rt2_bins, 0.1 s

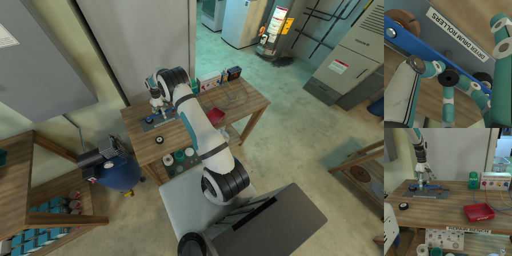R 726 35 938, 0 0 -100, 26 97 0, 25, tips 0 -20 146, 89 -29 145, 13 17 146, -11 16 145, -98 -32 141. Camera 6 154 1746, 49 -26 -83, -47 -88 0

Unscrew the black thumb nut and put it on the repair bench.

0 128 128 131 128 128 128 238 128 128 128 128 128 128 128 128 128 128 128 128 128 128 128
